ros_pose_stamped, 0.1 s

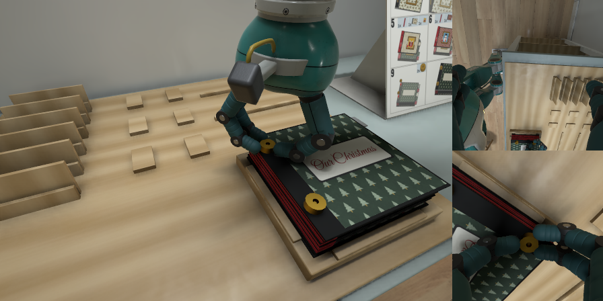R 351 -154 65, 0 0 -100, 78 62 0, 12, tips 0 -16 130, 12 13 130, -12 13 131. L 289 343 355, 1 0 -100, 100 0 1, 126, tips 0 75 145, 12 -74 147, -12 -74 147. Base. Head -22 42. Camera 186 -31 245, 69 -28 -67, -37 -93 0
right_pose: {position: {x: 0.3511, y: -0.1539, z: 0.0649}, orientation: {x: -0.435, y: -0.900, z: -0.001, w: 0.000}}
right_gripper: {position: 0.0123}
right_thumb: {thumb_x: 0.0000, thumb_y: -0.0161, thumb_z: 0.1296}
right_index: {index_x: 0.0115, index_y: 0.0133, index_z: 0.1302}
right_middle: {middle_x: -0.0115, middle_y: 0.0134, middle_z: 0.1309}
left_pose: {position: {x: 0.2889, y: 0.3426, z: 0.3547}, orientation: {x: 0.706, y: 0.708, z: 0.004, w: 0.002}}
left_gripper: {position: 0.1261}
left_thumb: {thumb_x: 0.0000, thumb_y: 0.0751, thumb_z: 0.1454}
left_index: {index_x: 0.0115, index_y: -0.0740, index_z: 0.1465}
left_middle: {middle_x: -0.0115, middle_y: -0.0740, middle_z: 0.1465}
base: {forward: 0.0000, left: 0.0000, turn_left: 0.000}
head: {pan: -0.384, tilt: 0.734}

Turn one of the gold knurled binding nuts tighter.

right_pose: {position: {x: 0.3511, y: -0.1536, z: 0.0647}, orientation: {x: -0.427, y: -0.904, z: -0.001, w: 0.000}}
right_gripper: {position: 0.0081}
right_thumb: {thumb_x: 0.0000, thumb_y: -0.0147, thumb_z: 0.1294}
right_index: {index_x: 0.0115, index_y: 0.0083, index_z: 0.1312}
right_middle: {middle_x: -0.0115, middle_y: 0.0133, middle_z: 0.1299}
left_pose: {position: {x: 0.2890, y: 0.3426, z: 0.3544}, orientation: {x: 0.706, y: 0.708, z: 0.004, w: 0.002}}
head: {pan: -0.382, tilt: 0.733}
